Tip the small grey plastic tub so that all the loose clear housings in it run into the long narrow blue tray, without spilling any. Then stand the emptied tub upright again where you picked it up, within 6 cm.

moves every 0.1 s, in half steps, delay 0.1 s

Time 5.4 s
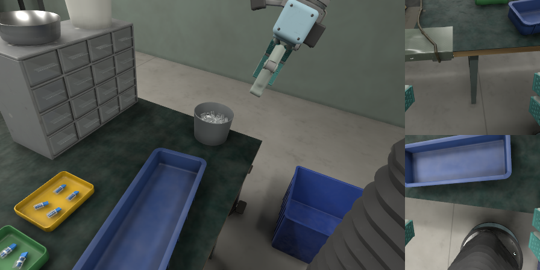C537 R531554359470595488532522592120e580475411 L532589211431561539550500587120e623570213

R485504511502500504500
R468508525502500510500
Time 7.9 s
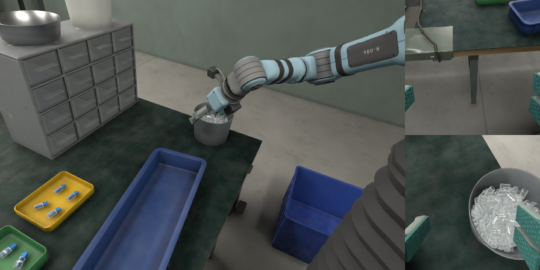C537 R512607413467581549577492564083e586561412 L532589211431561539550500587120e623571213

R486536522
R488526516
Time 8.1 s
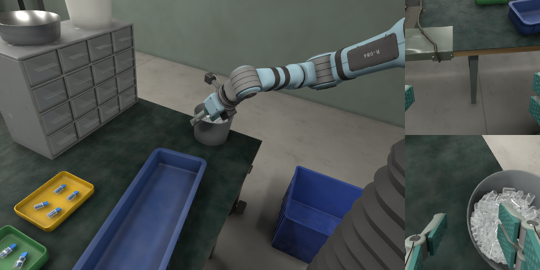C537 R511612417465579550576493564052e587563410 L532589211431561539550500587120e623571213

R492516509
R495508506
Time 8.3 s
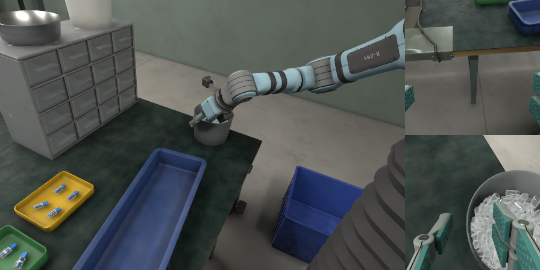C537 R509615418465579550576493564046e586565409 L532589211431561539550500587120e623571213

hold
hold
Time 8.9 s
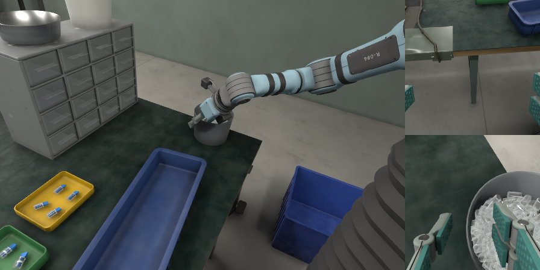C537 R509616419464579550576493564046e586565408 L532589211431561539550500587120e623571213

hold
hold
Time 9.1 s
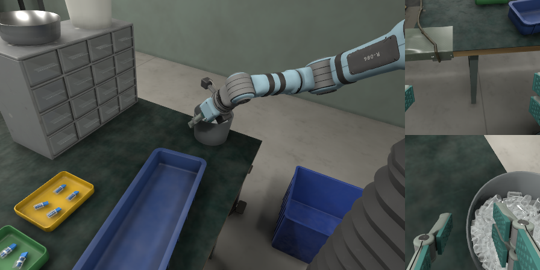C537 R509616419464579550576493564046e586565408 L532589211431561539550500587120e623571213

hold
hold
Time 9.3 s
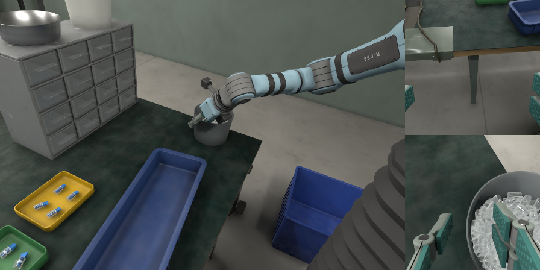C537 R509616419464579550576493564046e586565408 L532589211431561539550500587120e623571213

hold
hold
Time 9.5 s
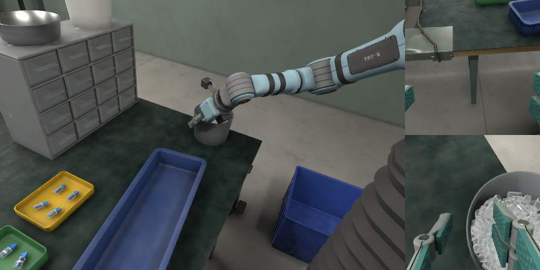C537 R509616419464579550576493564046e586565408 L532589211431561539550500587120e623571213

hold
hold
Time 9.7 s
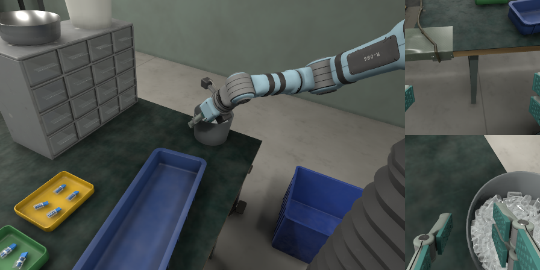C537 R509616419464579550576493564046e586565408 L532589211431561539550500587120e623571213

R500500500500500500460
R500500500500500500460
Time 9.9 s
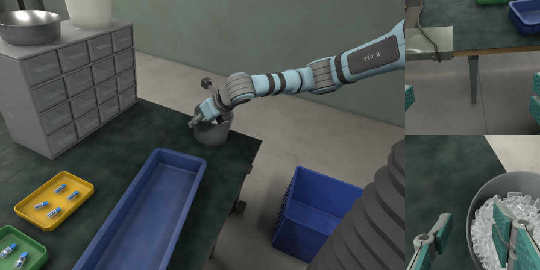C537 R509616419464579550576493564046e586565408 L532589211431561539550500587120e623571213

R500500500500500500460
R501500498500500500463
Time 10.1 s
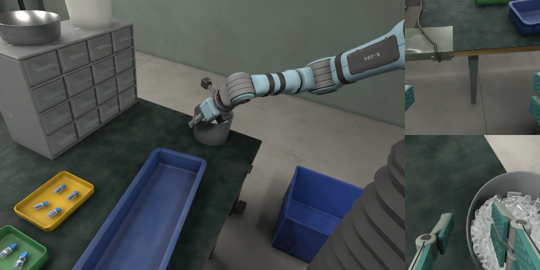C537 R509616419464579550576493564037e586565408 L532589211431561539550500587120e623571213

hold
hold
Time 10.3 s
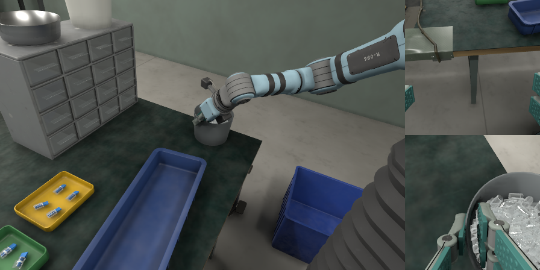C537 R509616419464579550576493564011e586565408 L532589211431561539550500587120e623571213

hold
hold
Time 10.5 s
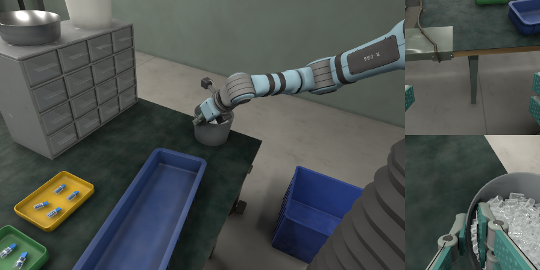C537 R509616419464579550576494564010e586565408 L532589211431561539550500587120e623571213

hold
R500494500
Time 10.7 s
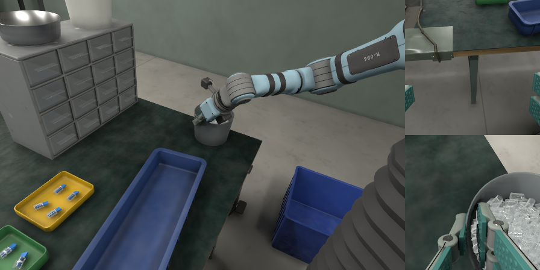C537 R509616419464579550576494564010e587565408 L532589211431561539550500587120e623571213

R500466500
R500432500
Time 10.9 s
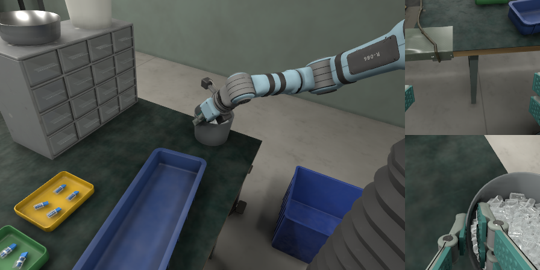C537 R509616419464579550576494564010e586565408 L532589211431561539550500587120e623571213

R499408502500504500500
R493396502499510504500
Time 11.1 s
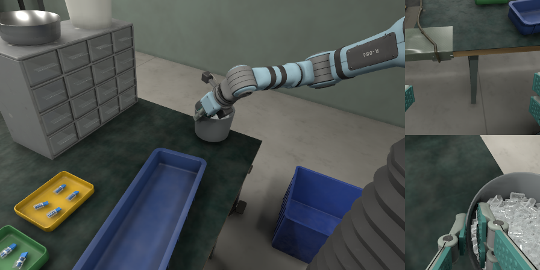C537 R509609419464579550576494564010e585561412 L532589211432561539550500587120e623571213

R484418500494522510500
R477448499491532516500
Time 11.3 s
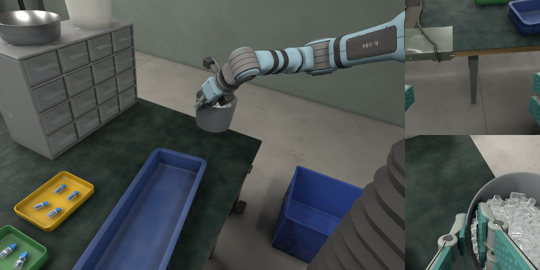C537 R508599419465579550579496562010e583553416 L532589211431561539550500587120e623571213

R474470496490536518500
R476476495489536519500 L500500500
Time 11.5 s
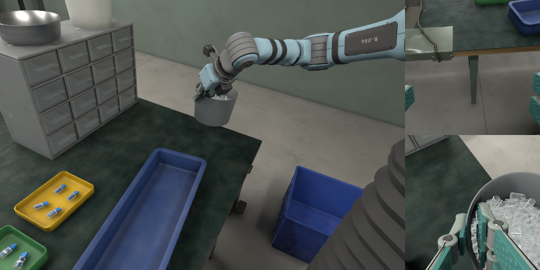C537 R506593419467580551586503552010e579553414 L532589211431561539550500587120e623571213

R477478493490538521500
R478478492489536519500
